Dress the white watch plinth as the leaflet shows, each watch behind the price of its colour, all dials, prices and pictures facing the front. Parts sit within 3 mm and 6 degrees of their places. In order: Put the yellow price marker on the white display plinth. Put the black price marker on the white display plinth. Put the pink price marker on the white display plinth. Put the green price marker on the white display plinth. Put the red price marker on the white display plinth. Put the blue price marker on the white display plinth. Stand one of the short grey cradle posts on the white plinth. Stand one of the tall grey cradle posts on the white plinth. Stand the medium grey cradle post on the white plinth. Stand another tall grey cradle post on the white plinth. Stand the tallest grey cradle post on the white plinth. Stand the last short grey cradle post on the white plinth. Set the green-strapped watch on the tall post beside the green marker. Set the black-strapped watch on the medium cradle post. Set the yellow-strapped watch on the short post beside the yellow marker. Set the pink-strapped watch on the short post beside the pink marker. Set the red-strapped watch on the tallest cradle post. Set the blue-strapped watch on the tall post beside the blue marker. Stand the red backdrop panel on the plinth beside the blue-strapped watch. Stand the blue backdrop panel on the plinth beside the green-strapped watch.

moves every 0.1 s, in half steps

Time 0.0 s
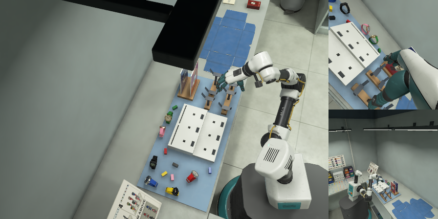C561 R561785432500600500400500505096t515488623i521606624m504606625r487607622l472604602e642793443

R502494496
R502492496
R503486497e494500508
R505476496e492496512
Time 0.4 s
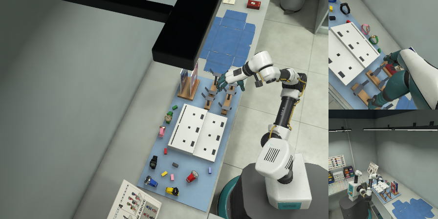C561 R562784431500600499400500505096t515488623i521606624m504606625r487607622l472604602e643791442

R506466498501500502500e493486514
R505462496501500502500e495476512
R502456496e496466511
R502448496e504452505
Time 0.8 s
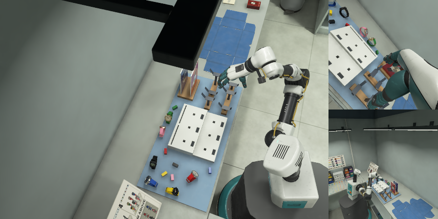C561 R563776432499600500400499505096t515488623i521606624m504606625r487607622l472604602e644785443

R502440496e515436495
R502436496e524422488
R499442496e511438498
R499448496e502452506
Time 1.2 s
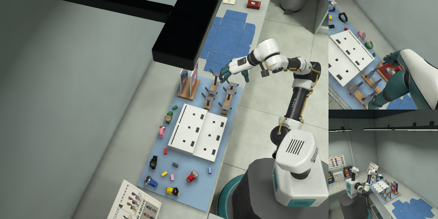C561 R563766431499600500400499505096t515488623i521606624m504606625r487607622l472604602e649768441

R499452498e499460511
R499452498e501458507
R499450496e502454506
R499446496e507444499
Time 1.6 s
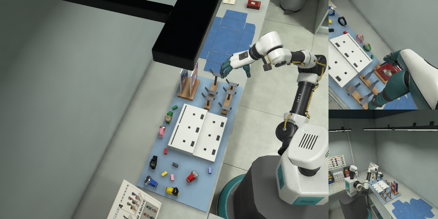C561 R563757432499600500400499505096t515488623i521606624m504606625r487607622l472604602e651757441

R499446496e509442498
R499450496e503454503
R497452497e501458507
R496450498e503452503
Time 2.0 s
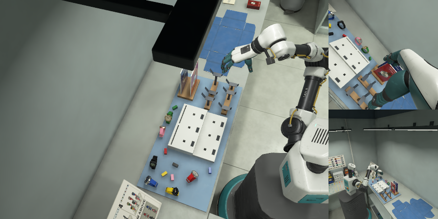C561 R563746432499600500400499505096t515488623i521606624m504606625r487607622l472604602e653744440

R497452497e501454504
R498452494e503452503
R496450495e504448499
R497452497e501452502
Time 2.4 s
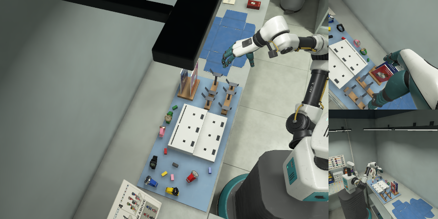C561 R563736432499600500400499505096t515488623i521606624m504606625r487607622l472604602e655732438

R497454497e498462507
R497454497e498460507
R496454498e500454503
R495454497e500458503
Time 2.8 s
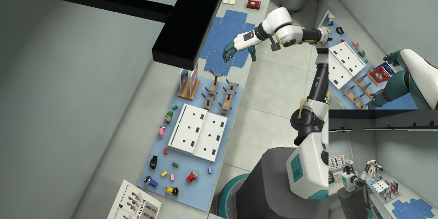C561 R563727432499600500400499505096t515488623i521606624m504606625r487607622l472604602e656721438

R496456495e498460507
R496454495e498460507
R497454497e497458505
R496456498e497462505
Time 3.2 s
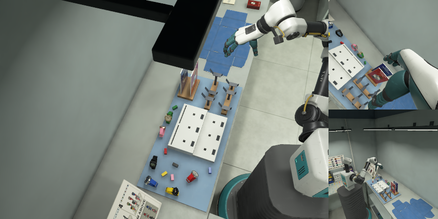C561 R562720432499600500400499505096t515488623i521606624m504606625r487607622l472604602e657710437

R496460495e497468508
R496458495e497466508
R495458497e497464508
R496456498e495462507
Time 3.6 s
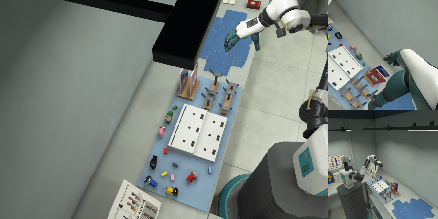C561 R562711432499600500400499505096t515488623i521606624m504606625r487607622l472604602e657701437

R497458497499500498500e495464507
R496460495e494472511
R495468497e487490525
R495476497e485500526
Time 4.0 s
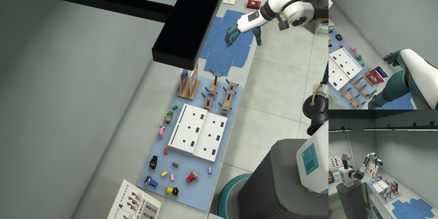C561 R562704432500600499400500505096t515488623i521606624m504606625r487607622l472604602e657694438

R496484498e490502516
Re495504507
hold
hold
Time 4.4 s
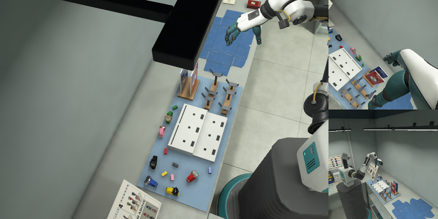C561 R562703432500600499400500505096t515488623i521606624m504606625r487607622l472604602e656694440

hold
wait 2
Rr500498500
Ri501500500m501500500r500475500l501490505
Ri502500500m502500500r501445484l504460505
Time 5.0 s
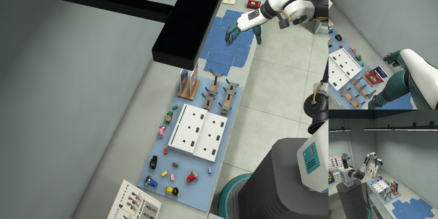C561 R562703432500600499400500505096t515488623i521606624m504606625r487605622l472604602e656693440

Rr502440459l507438484
Ri502500500r503461446l506447457
Rr502486464l503474456
Rl500497472
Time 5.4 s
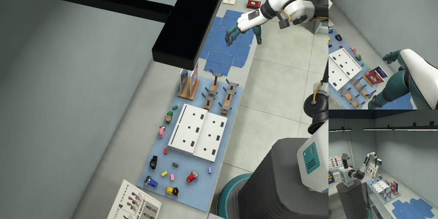C561 R562703432500600499400500505096t515488623i524605624m506606625r490540571l479538570e656693439

Rr500500498l500500493
Rr500500496l500501496
B498498504
Rr500500498l501500498 B496495511
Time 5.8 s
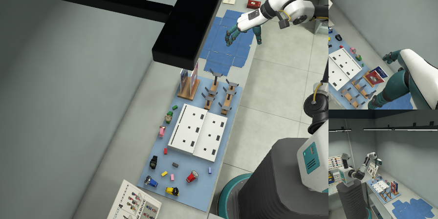C561 R562703431500600499400500505096t515488623i524605624m506606625r490540567l478539561e656693440

Rr500500499l501500499 B492491519
B489488527
B487484534
B484481541
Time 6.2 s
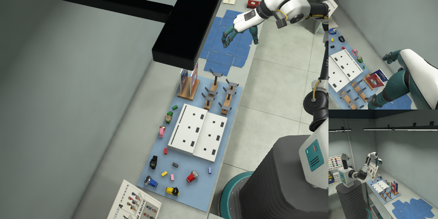C561 R559703431500600499400500499096t515488623i524605624m506606625r490540566l479539560e651694446

B482478547
B480476552
B478473558
B476470562
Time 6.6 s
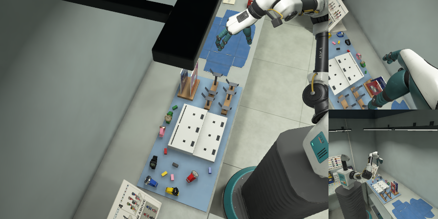C561 R552703429500600499402500482096t515488623i524605624m506606625r490540566l479539560e642693458

B476469565
B475468568
B474466571
B473465572
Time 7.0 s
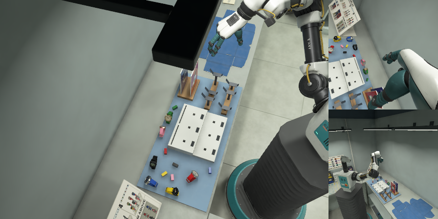C561 R544703425500600499407500463096t515488623i524605624m506606625r490540566l479539560e626693471

B474466570
B473467571
B474468569
B475468567
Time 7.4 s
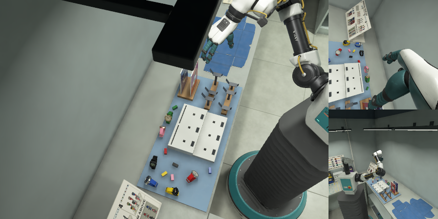C561 R536703419500600499416500445096t515488623i524605624m506606625r490540566l479539560e608693480

B477470562
B478472559
B480475553
B482478548
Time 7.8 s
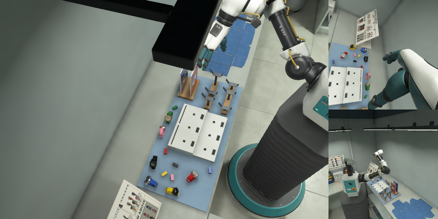C561 R531703413500600499427500432096t515488623i524605624m506606625r490540566l479539560e591693486

B484481542
B486484536
B489487528
B492490521
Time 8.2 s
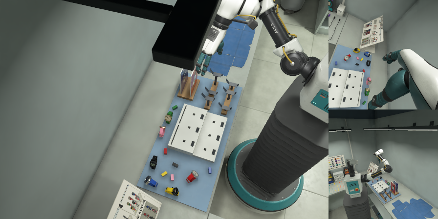C561 R528703409500600499435500424096t515488623i524605624m506606625r490540566l479539560e580692487

B495494513
B497497506
hold
hold
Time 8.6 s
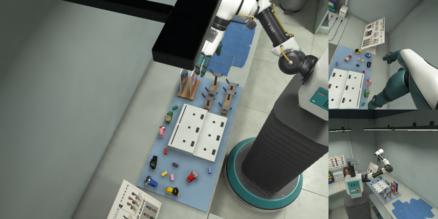C561 R527703407501600499437500423096t515488623i524605624m506606625r490540566l479539560e578692488

hold
hold
hold
R491514487t500511501i500485501m500488500
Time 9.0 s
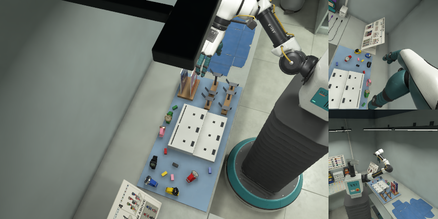C561 R527703407500600499437500423096t515488623i524605624m506606625r490540566l479539560e577693488

R481536474
R468558459503502500500t500513501i500487500m500488500
R460572450506504500500t500512500i500490500m500488500
R457578444t500513500i500488500m500488500
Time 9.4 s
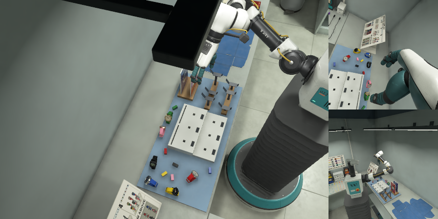C561 R521714402501600501436501423073t515502624i524588625m506592625r490540566l479539560e563707483

R460578445504502502500t500512500i500488500m500488500e417614440
R461574449504504502500t500511500i500496500m500489500e436598444
R465570453t500504500i500496500m500495500e452592444
R467568455501504502500t500503500m500496500e458602436
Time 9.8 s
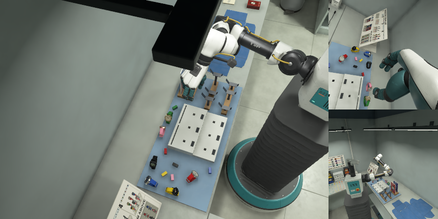C561 R513731392500600503434503425048t515515624i524578626m506578625r490540566l479539560e549728472

R464576452501504502500t500499500i500499500m500499500e464616425
R461584449501504502500t500510499i499495499m500494499r500500499l500500499e476618420
R461586449501504504500t500502500i500499500m500499500r500501500l499500500e491616418
R461588452501504504500t500510499i500495500m500495499r500500499l500500499
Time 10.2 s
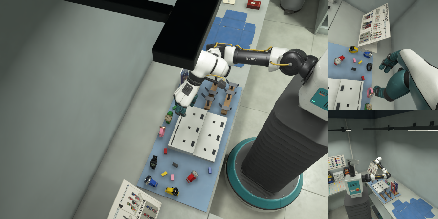C561 R505748382500600503432502427038t515521624i523574625m506574625r490540566l479539559e543752455

R462588453501506504500t500497500i500502500m501502500r500500501l500500501
R464586452501506504500i500502500
R464588452501506504500
R464588452502506506500
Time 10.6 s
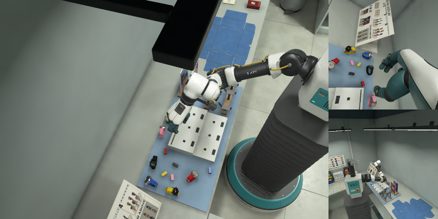C561 R497767372498600503429501430042t515519624i524576625m507575625r490540567l479539560e547774436

R465588453504508507500
R465588453505508506500
R465588453505508506500r500500499
R464586452505508506500
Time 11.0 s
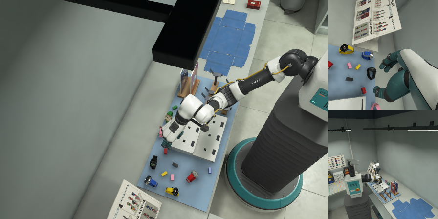C561 R489787363496600506425501434043t515518624i524576625m507576625r490540567l479539560e556786418

R467586452507508508500
R467586452507510508500
R465586451506510510500
R465586453508508509500
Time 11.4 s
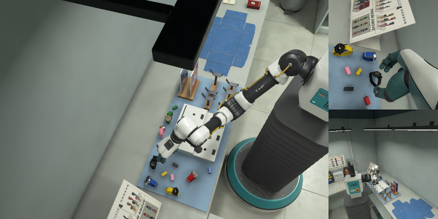C561 R482805352493599511421501439043t515518624i524576625m507576625r490540566l479539560e563789405

R468586454508508509500
R473576463507508508500
R482562476504506507500
R489552491
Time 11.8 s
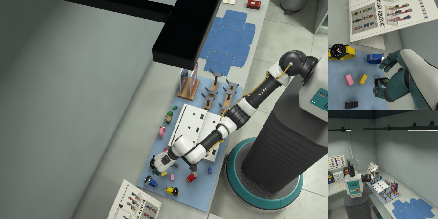C561 R477822344490598517418501443043t515518624i524576625m507576625r490540566l479539560e566788394

R496550498
R498548501
R500542503
R501528502
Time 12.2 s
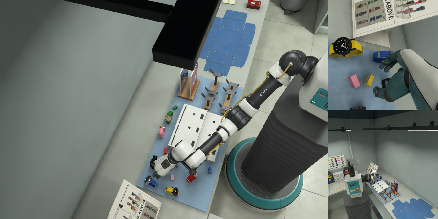C561 R476833344489598517417500444043t515518624i524576625m507576625r490540566l479539560e567788394

hold
hold
hold
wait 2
R504494502
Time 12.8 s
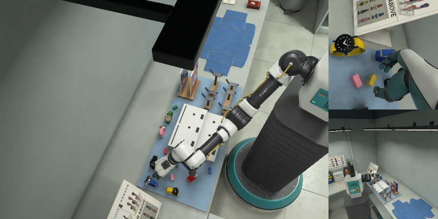C561 R476835344489598517417500444043t515518624i524576625m507576625r490540566l479539560e568789394

R504492502
hold
hold
hold
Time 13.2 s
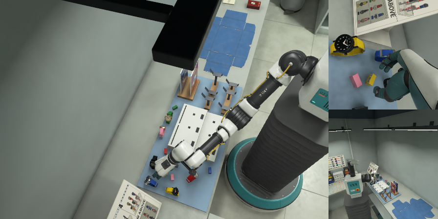C561 R476834344489598517417500444043t515518624i524576625m507576625r490540566l479539560e568789394

R504512502501500502500
R504526502
R506534500
R504528502
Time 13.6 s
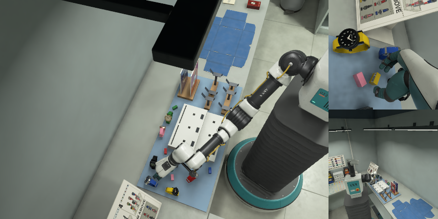C561 R476840345488598517417500444043t515518624i524576625m507576625r490540566l479539560e568789394

R504520502
R503510500
hold
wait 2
Rt500505500i500495500m500496500
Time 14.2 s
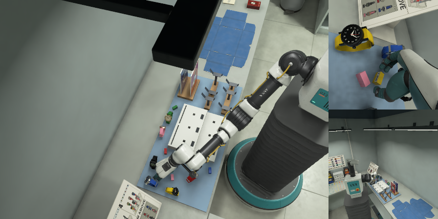C561 R476842345488598517417500444043t515518624i524576625m507576625r490540566l479539560e568789393

hold
Ri500495500m500496500
Rt500503500i500495500m500496500
Rt500503500i500495500m500496500
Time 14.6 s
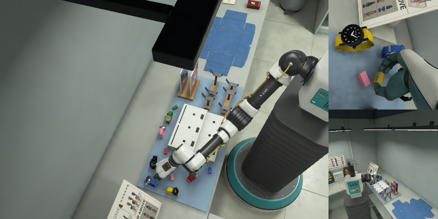C561 R476842345488598517417500444033t515523624i524570625m507571625r490540566l479539560e568789393

Rt500503500i500495500m500496500
Rt500503500i500495500m500496500
Rt500499500i500499500m500496500
Rm500495500
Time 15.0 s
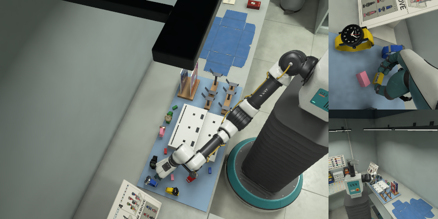C561 R476842345488598517417500444028t515524624i524566626m507567625r490540566l479539560e568789394

Rt500504499i500497499m499499499l500500499
Rt501511498i499495499m499499499r500501498l500500498
Rt501516497i499493498m499497498r500500497l501500497
R507488502t501514497
